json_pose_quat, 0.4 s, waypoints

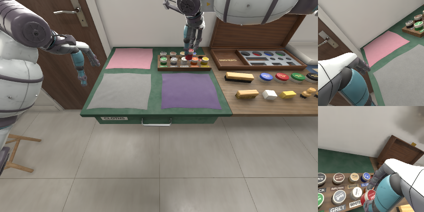R 860 -147 924, -1 0 -100, 80 -61 -1, 29, tips 21 28 153, 30 75 155, 6 78 155. L 698 321 896, 0 0 -100, -100 0 0, 119, tips 21 13 152, 30 -130 154, 6 -130 154. Base. Camera 254 1 1220, 62 1 -79, 2 -100 0
{"right": {"position": [0.860, -0.147, 0.924], "rotation": [0.003, -0.896, -0.444, 0.007], "gripper": 0.029, "thumb": [0.021, 0.028, 0.153], "index": [0.030, 0.075, 0.155], "middle": [0.006, 0.078, 0.155]}, "left": {"position": [0.698, 0.321, 0.896], "rotation": [0.000, 0.707, -0.707, 0.000], "gripper": 0.119, "thumb": [0.021, 0.013, 0.152], "index": [0.030, -0.130, 0.154], "middle": [0.006, -0.130, 0.154]}, "base": [0.000, 0.000, 0.000]}

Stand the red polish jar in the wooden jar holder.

{"right": {"position": [0.954, -0.249, 0.910], "rotation": [0.002, -0.896, -0.444, 0.003], "gripper": 0.014, "thumb": [0.022, 0.044, 0.150], "index": [0.030, 0.067, 0.152], "middle": [0.006, 0.073, 0.153]}}
